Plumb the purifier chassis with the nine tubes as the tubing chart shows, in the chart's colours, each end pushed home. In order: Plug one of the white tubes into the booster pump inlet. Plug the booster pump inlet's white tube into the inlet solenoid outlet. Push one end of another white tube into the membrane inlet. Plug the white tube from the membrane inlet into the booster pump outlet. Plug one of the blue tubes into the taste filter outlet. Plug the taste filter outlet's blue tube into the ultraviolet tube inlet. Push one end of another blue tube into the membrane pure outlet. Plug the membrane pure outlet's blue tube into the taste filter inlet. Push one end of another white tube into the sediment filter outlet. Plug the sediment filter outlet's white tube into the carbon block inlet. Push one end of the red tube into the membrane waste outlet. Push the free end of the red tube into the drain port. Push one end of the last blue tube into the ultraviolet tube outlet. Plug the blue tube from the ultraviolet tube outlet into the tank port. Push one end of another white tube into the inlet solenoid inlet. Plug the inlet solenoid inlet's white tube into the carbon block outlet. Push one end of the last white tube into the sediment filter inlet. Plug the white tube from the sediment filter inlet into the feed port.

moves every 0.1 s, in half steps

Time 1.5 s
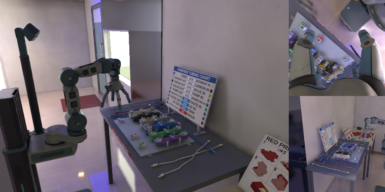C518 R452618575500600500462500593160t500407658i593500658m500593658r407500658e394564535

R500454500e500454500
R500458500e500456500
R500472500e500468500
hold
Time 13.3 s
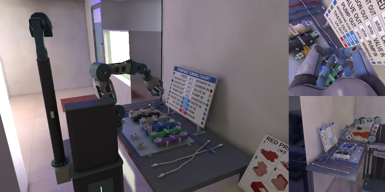C518 R526611609551574543564500423022t500480658i520500657m500520657r480500657e439557533

hold
hold
hold
E495500
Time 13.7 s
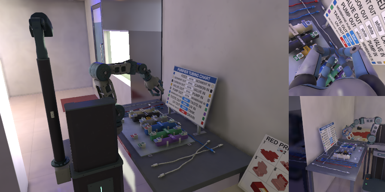C518 R526611609551574543564500423022t500480658i520500657m500520657r480500657e439557533

E477501
E449502
E417503
E389504
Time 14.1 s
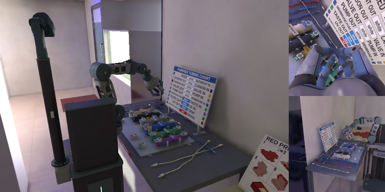C518 R526611609551574543564500423022t500480658i520500657m500520657r480500657e439557533

E366505
E352505
E347505
E352505
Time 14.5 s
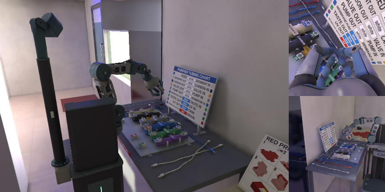C518 R526611609551574543564500423022t500480658i520500657m500520657r480500657e439557533

E366505
E389504
E419503
E452502
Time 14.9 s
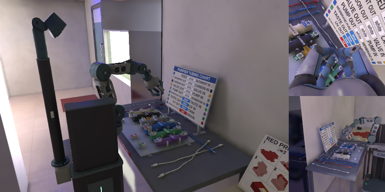C518 R526611609551574543564500423022t500480658i520500657m500520657r480500657e439557533

hold
hold
hold
hold
hold
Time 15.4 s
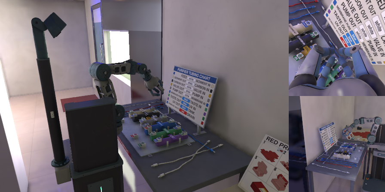C518 R526611609551574543564500423022t500480658i520500657m500520657r480500657e439557533

hold
R507506488
R519512475501502503500
R535522452505506504500
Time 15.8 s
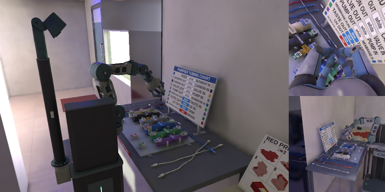C518 R528613606551575543563501422022t500480658i520500657m500520657r480500657e439557533

R550534432508508508500
R560540419509510510500
R565544412510512513500
R566546410512512514500
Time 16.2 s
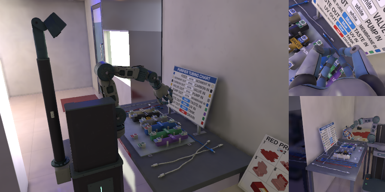C518 R541622588549576543556511418022t500480658i520500657m500520657r480500657e446556530

R566548409512514514500
R568548411514516514500
R567548413514516514500
R567548413513518516500
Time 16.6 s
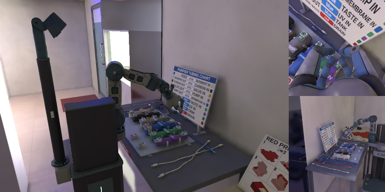C518 R556633569545577545544525414022t500480658i520500657m500520657r480500657e460555526

R567550413511518515500e585512462
R568552416512516514500
R568554416512516514500
R566556419510516513500
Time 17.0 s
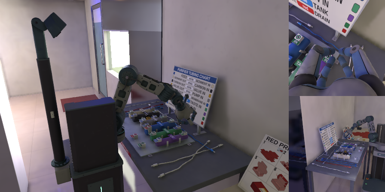C518 R570644551542578546530536412022t500480658i520500657m500520657r480500657e479559518

R567560422508514512500
R566564426509512510500
R563566433508510508500
R552562453505506504500
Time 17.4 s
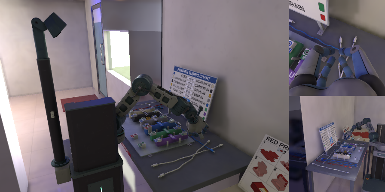C518 R584658536539579548520543412022t500480658i520500657m500520657r480500657e497570508

R540554471501504503500
R526540489
R515526500
R506512502
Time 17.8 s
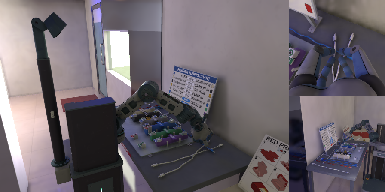C518 R589666534539579547518544412022t500480658i520500657m500520657r480500657e505577505

hold
hold
hold
R504500506
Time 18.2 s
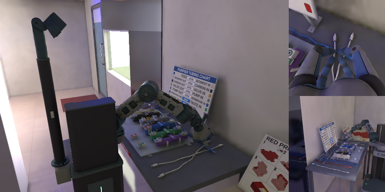C518 R589666534540579547518543412022t500480658i520500657m500520657r480500657e505578505

R509502515
R515506526
R522510535
R528514542
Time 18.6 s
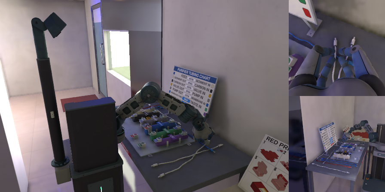C518 R593668540539579547518544412022t500480658i520500657m500520657r480500657e508580508

R529516545501498498500
R527520539
R522522531
R515524521
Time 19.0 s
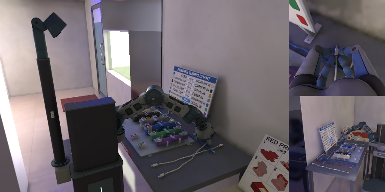C518 R599672548539579548519544412022t500480658i520500657m500520657r480500657e512586513

R508524512
R502518505
R502510501
R500506500
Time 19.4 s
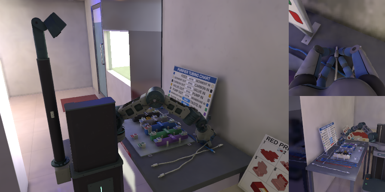C518 R599675549539578548519544412021t500480658i520500657m500520657r480500657e514588514

hold
hold
R500504500t500503500i498500501m500499501r501500501
R500506500t500506500i496500501m500496501r504500501
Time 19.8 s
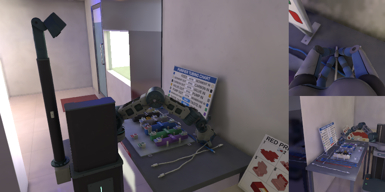C518 R600676549540578548519544412019t500481658i520500658m500519657r481500657e514589514

R500508500i495500500
Rt500506500i494500500m500496501r504500501
R499508502t500506499i494500499m500502500r499500500
R499510502t500506500i494500500
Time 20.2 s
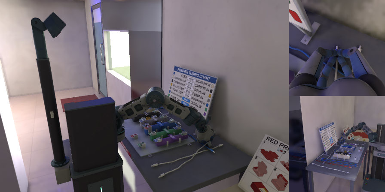C518 R600676548540578548519544412008t500489657i513500658m500516658r484500658e514589514

Rt500505500i494500500
Rt500505500i494500500
Rt500500499i493500499
Rt500506497i492500495m500495498r505500498
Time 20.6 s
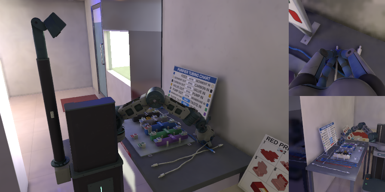C518 R600676549540578548520544412007t500490658i511500659m500516657r484500657e514589514

Rt500508496i489500494m500493497r508500497
hold
Rr507500497
R498504499
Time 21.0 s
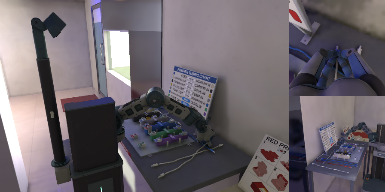C518 R600676549540578548520544412006t500491658i511500659m500516656r485500657e514589514

R498492499
R499472497
R502434494500502500500
R505402489500504500500e474460489
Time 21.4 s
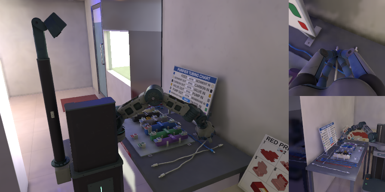C518 R600666548540578547518544412005t500491658i511500659m500516657r485500657e512586514

R504384486503508499500
R506376481503514497500
R505374483505518493500
R505374483508524492500
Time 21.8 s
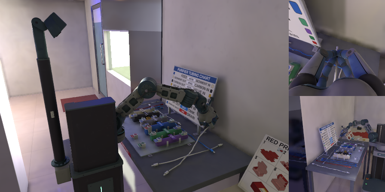C518 R601640544548575545510546412005t500491658i511500659m500516656r485500657e504575513

R507376477508528492500
R509378480506532492500
R508378482506534492500
R507376479506534492500
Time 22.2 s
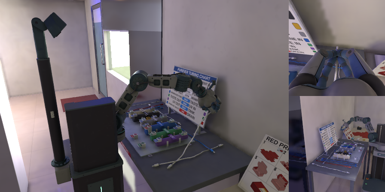C518 R603613539562570535492550414005t500491658i511500659m500516656r485500657e494566515

R506376476503534493500
R507378479501536492500e475484518
R506376485500534494500
R504378484500532496500
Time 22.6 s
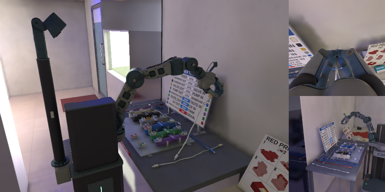C518 R605586534573566519473553419005t500491658i511500659m500516656r485500657e489563519

R498394490499528497500
R489422500498524499500
R482486512494512500500e478490553
R478548521487500499500e442474560
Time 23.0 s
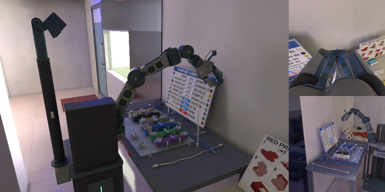C518 R602576534575566508463551422005t500491658i511500659m500516656r485500657e489564526

R472580530481492499500e431470556
R463586537468478498500e430474549
R455586544456464497500
R452574552447454497500
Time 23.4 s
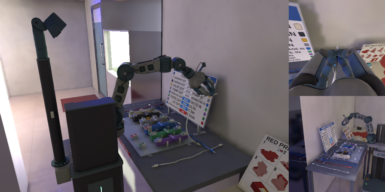C518 R594593543575565506482530406005t500491658i511500659m500516656r485500657e474558536

R454560552441450497500
R456550549439448496500
R456544549439448496500
R458538548438446498500
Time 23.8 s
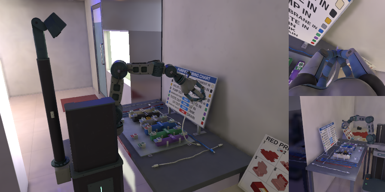C518 R584604553576565506520485403005t500491658i511500659m500516657r485500657e464556542

R458534548438444498500
R458532548438444498500
R459530546438444498500
R462528545438442498500
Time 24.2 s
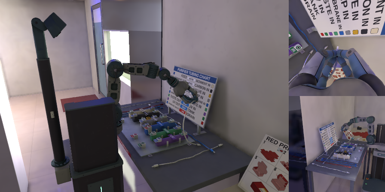C518 R576611563574566507555446436005t500491658i511500659m500516657r485500657e458555546

R462528545440440499500
R459526546442440498500
R458526548444440498500
R458526548444440498500
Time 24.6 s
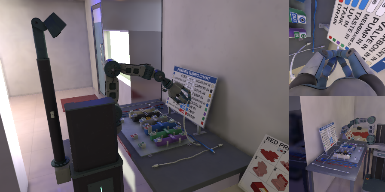C518 R567617573572569511570428493005t500491658i511500659m500516657r485500657e453555547

R458526549445438496500
R455526551447436497500
R452526552449436498500e489498495
R449526559451438497500e489500495
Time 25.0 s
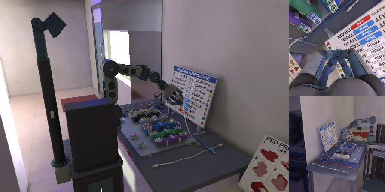C518 R557622585567572516556436552005t500491658i511500659m500516657r485500656e450555548

R446530562457440495500e488500502
R438534570462442497500
R433536576468448498500
R431544577480462500500
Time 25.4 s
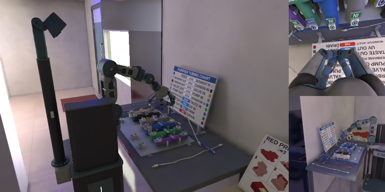C518 R543630600561575523527453584005t500491658i511500659m500516657r485500656e447555549

R432552574490476502500
R448558556497486503500
R465558537
R481544518
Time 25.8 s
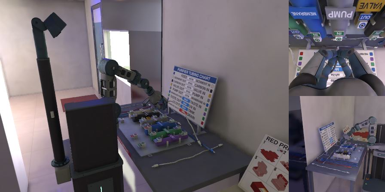C518 R533642611558577526520455587005t500491658i511500659m500516657r485500656e447555555

R492528510501500503500
R497512503
hold
hold
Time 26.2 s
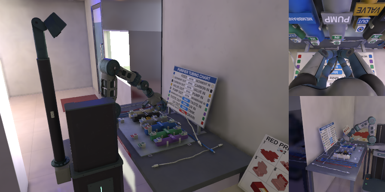C518 R532645612557578527520455587005t500491658i511500659m500516657r485500656e448555557

hold
R501500498501500498500
R503500499
hold
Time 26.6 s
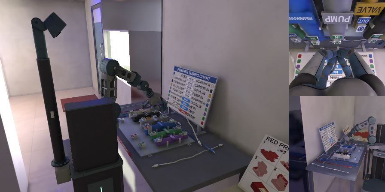C518 R533645612558577527520455587005t500491658i511500659m500516657r485500656e448555557

hold
hold
hold
R498500499494500500500
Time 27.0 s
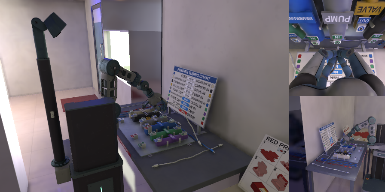C518 R533645612558577526520455587005t500491658i511500659m500516657r485500656e448555557

R497504501487500499500
R496506505484500498500
R497508503484500498500
R497508501490500498500
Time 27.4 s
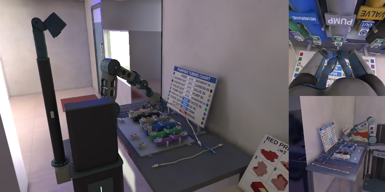C518 R532646612559579518519465592005t500491658i511500659m500516657r485500656e449555561

R497512501
R500512500
R500512500
R500512500
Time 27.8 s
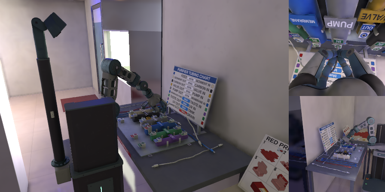C518 R532649612559579518519465592005t500491658i511500659m500516657r485500656e450556563

R500512500
R500510500
R498512499
hold
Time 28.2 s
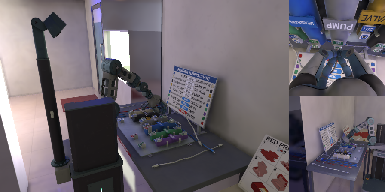C518 R532650612559579518519465592005t500491658i511500659m500515656r486500656e450556563

R501508498
hold
hold
hold
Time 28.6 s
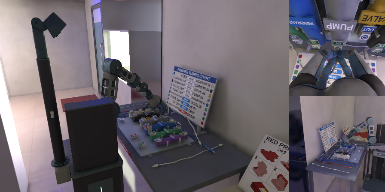C518 R532650612559578518519465592005t500491658i511500659m500515656r486500656e451556564

hold
hold
hold
R498506499
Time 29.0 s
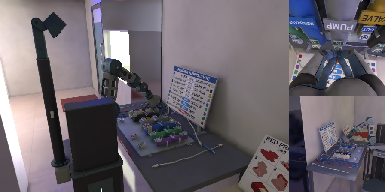C518 R532651612559578518519465592005t500491658i511500659m500515656r486500656e451556564

R500510500
R500516500
R500520500
R500524500
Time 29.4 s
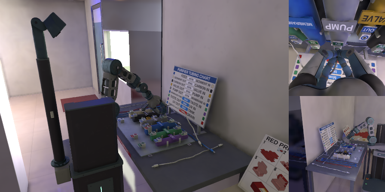C518 R532651612560578518519464591005t500491658i511500659m500516656r485500656e451556564

R498528499
R500526500
hold
hold
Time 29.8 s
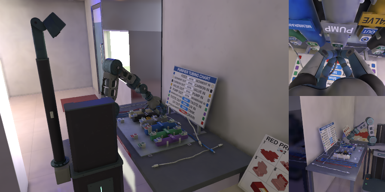C518 R532653612561577518519464591005t500491658i511500659m500516656r485500656e452556565

hold
hold
hold
hold
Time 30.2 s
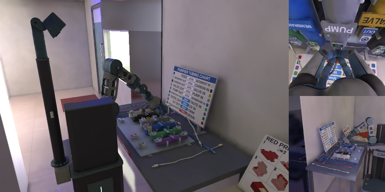C518 R532653612561577518518464591005t500491658i511500659m500516656r485500656e452556565

R502500501498500504500t500505497i491500495m500494498r506500498
R502496501t500498498i499500497m500498499r501500499
R504498502498500504500t500491500i507500499m500503501r497500501
R500496500t500489500i509500499m500505501r495500501
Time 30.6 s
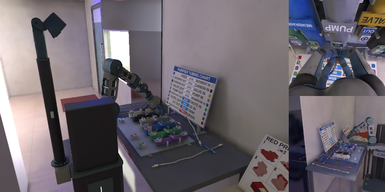C518 R532652612559579518519465592011t500487657i514500658m500517657r484500656e451556565

R494488498m500505501r494500501
R486476496i505500500m500504501r494500501
R469452491m500501500r497500501
R458434487502504501500r500500501
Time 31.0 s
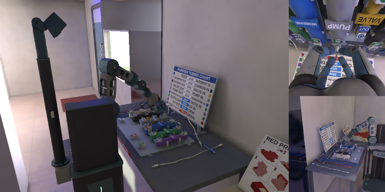C518 R528645611559579518520465592022t500480658i520500657m500521657r478500658e446555560

R463434485507514505500r501500500
R477448482512524507500
R491468485512522507500
R499484487508516506500
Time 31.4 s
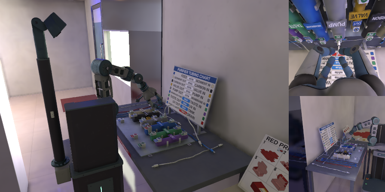C518 R523635608558580516533459585022t500480658i520500657m500520657r479500658e437555553

hold
R503498497502504501500
hold
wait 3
R499500502
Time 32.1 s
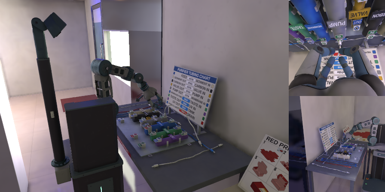C518 R524634607558580515536458583022t500480658i520500657m500520657r479500657e437555553

R497502501
hold
R500500500
hold
hold
